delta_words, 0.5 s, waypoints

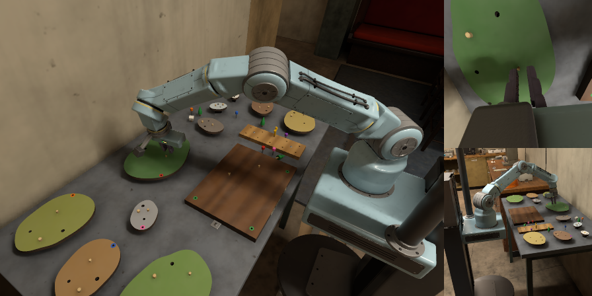R -158 575 679, 10 97 23, 93 -1 -37, 14. Base. Camera 1445, 3 64 77, 100 -5 0

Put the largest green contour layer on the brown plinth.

R left 5 down 15 away 2 tipleft 1
